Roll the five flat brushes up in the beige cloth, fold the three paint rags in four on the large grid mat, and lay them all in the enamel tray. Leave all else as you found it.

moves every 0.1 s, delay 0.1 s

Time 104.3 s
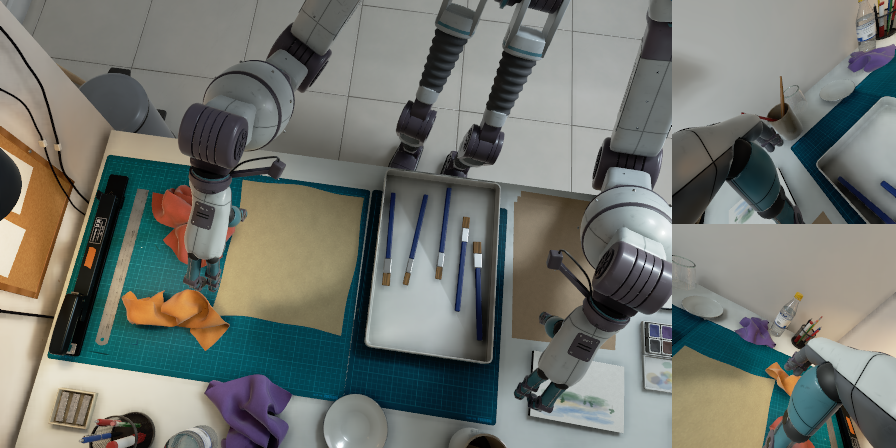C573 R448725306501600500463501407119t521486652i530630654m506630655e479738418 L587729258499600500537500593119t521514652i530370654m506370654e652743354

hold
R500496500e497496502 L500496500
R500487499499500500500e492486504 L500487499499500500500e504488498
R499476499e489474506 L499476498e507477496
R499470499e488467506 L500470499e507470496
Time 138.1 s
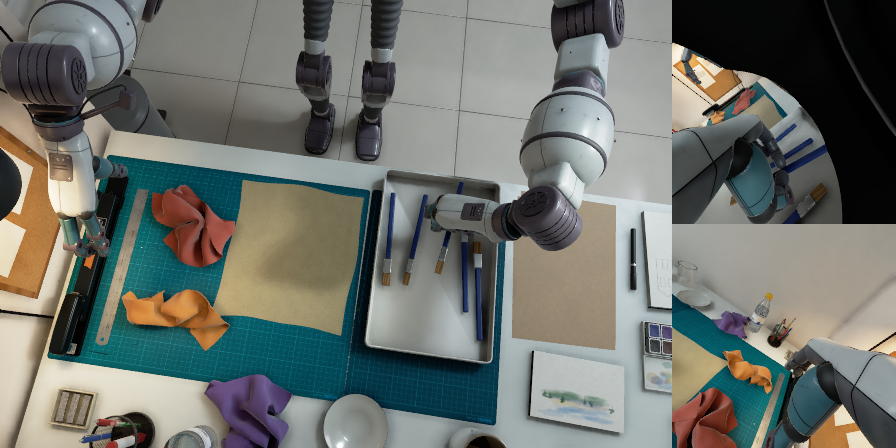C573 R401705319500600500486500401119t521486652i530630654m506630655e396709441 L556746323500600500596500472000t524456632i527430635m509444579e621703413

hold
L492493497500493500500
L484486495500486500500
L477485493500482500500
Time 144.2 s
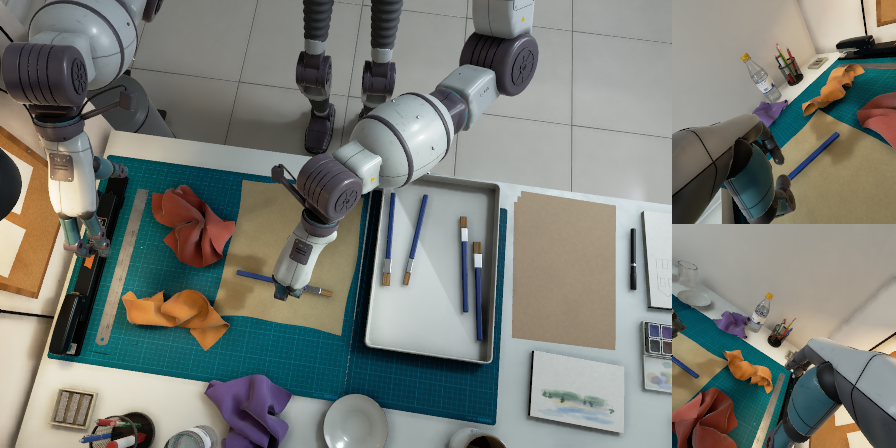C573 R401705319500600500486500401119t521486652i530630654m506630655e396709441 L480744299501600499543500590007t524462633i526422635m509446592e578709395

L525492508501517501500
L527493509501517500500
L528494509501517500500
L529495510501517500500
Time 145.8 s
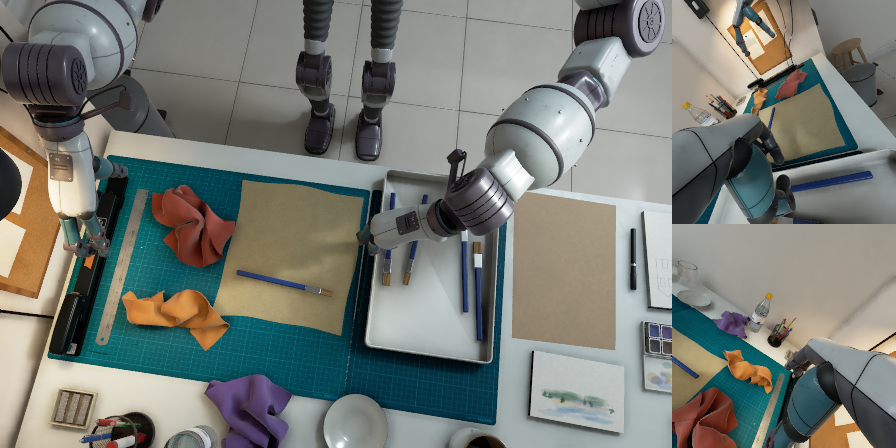C573 R401705319500600500486500401119t521486652i530630654m506630655e396709441 L524741314500600499598500519007t524462633i526422635m509446592e626689400

L523509507501517500500
L522510507501517500500
L520512507501517499500
L518514506501517499500
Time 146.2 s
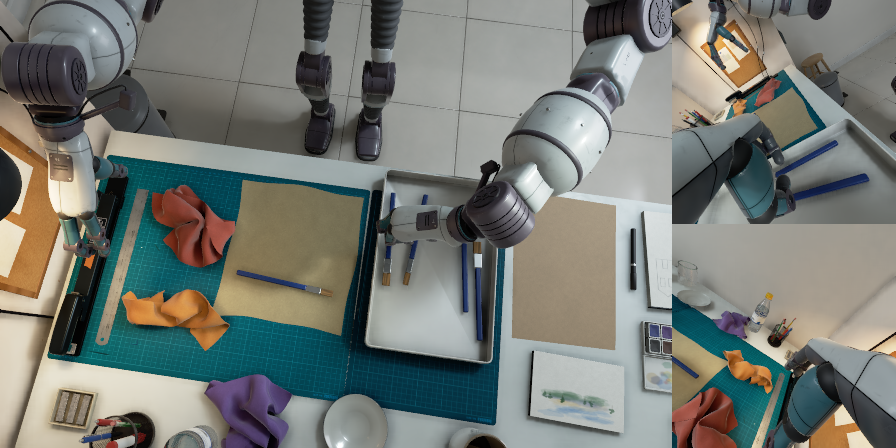C573 R401705319500600500486500401119t521486652i530630654m506630655e396709441 L535745318500600500600500491007t524462633i526422635m509446592e629687400

L515517505501516499500
L508516503501510500500
L503514501
L501513500
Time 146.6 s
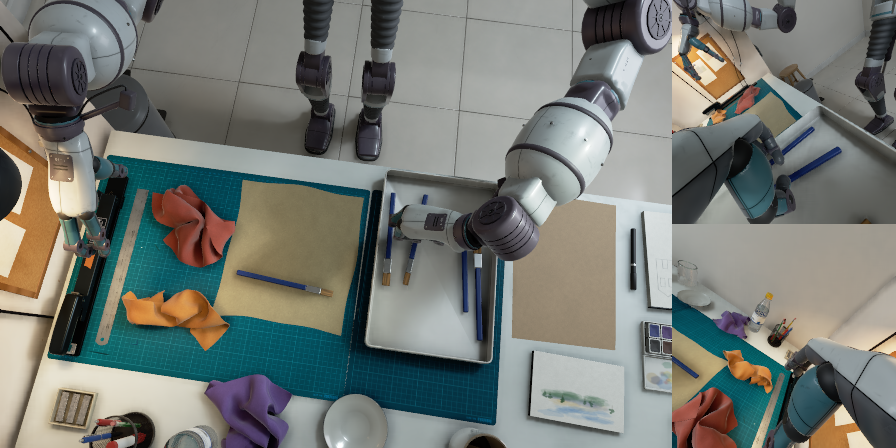C573 R401705319500600500486500401119t521486652i530630654m506630655e396709441 L540751320499600500596501474007t524462633i526422635m509446592e629687399

L500512500
L500511500
L500509500
L500507500
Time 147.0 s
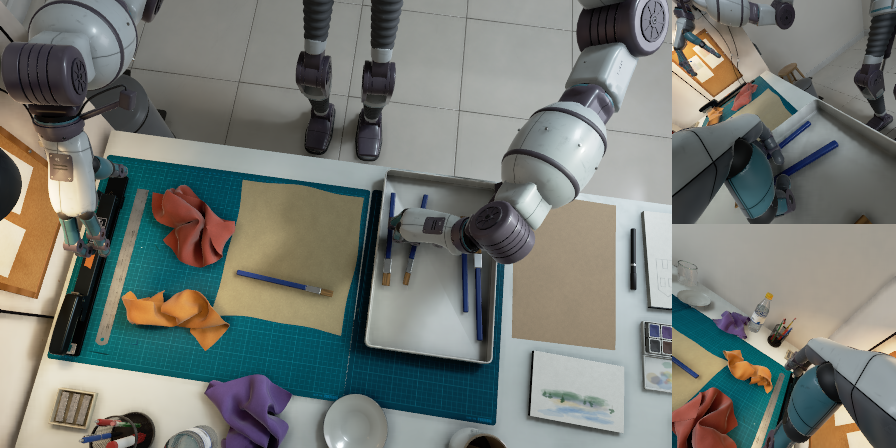C573 R401705319500600500486500401119t521486652i530630654m506630655e396709441 L540756320500600500597500474007t524462633i526422635m509446592e627688399

L499506500
hold
hold
hold
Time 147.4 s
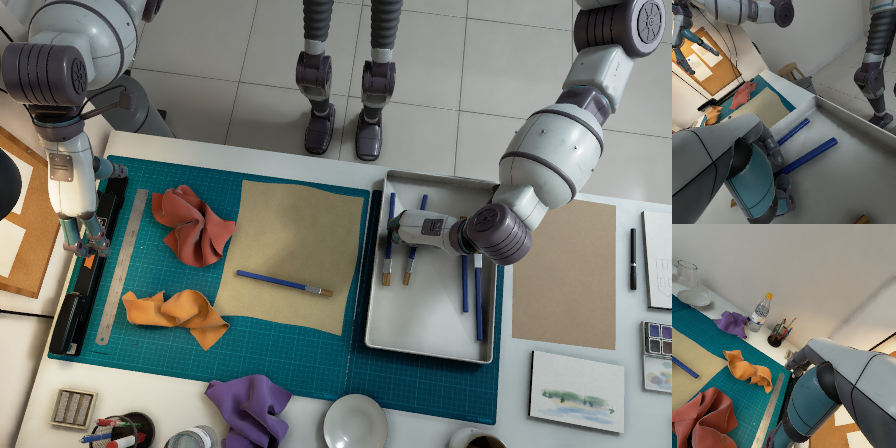C573 R401705319500600500486500401119t521486652i530630654m506630655e396709441 L540758320500600500597500474007t524462633i526422635m509446592e626689400

Lt500498500i500502500
Lt500494500i500505500
hold
Li500505500
Lt500497500i500505500
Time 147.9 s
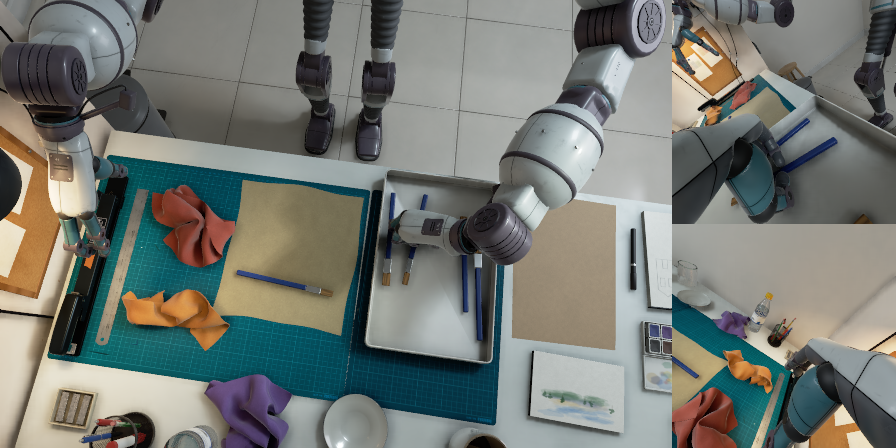C573 R401705319500600500486500401119t521486652i530630654m506630655e396709441 L540758320500600500597500474000t524457633i527426635m509446592e626689400

Li500505500
Lt500501499i500501499
Lt501499498i501502498m500500498
Lt501496497i501503497m500501496
